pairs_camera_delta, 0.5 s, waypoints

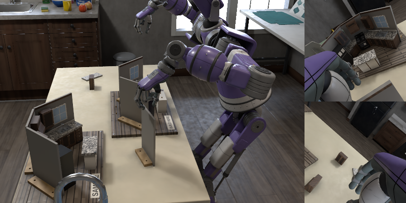R -49 -394 2023, -1 90 44, -96 12 -27, 20, tips 15 29 125, 23 64 126, 6 64 126, -10 40 65. L -14 10 1320, -1 90 44, 93 -16 33, 31, tips 15 -24 124, 24 -70 125, 6 -70 125, -10 -40 66. Base. Camera 831, 1 -90 -44

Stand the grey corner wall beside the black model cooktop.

R: rotation rx=-0.2 ry=-0.3 rz=-0.3 grip=+1 thumb thumb_x=+0 thumb_y=-2 thumb_z=+0 middle middle_x=-1 middle_y=+0 middle_z=+0 ring ring_x=+0 ring_y=+0 ring_z=+0 | L: position x=+0 y=+11 z=+6 rotation rx=+0.0 ry=+0.1 rz=+0.3 grip=-9 thumb thumb_x=+0 thumb_y=-6 thumb_z=+0 index index_x=+0 index_y=+5 index_z=+0 middle middle_x=+0 middle_y=+5 middle_z=+0 ring ring_x=+0 ring_y=+0 ring_z=+0 | base forward=+0 left=+0 turn_left=+0.0
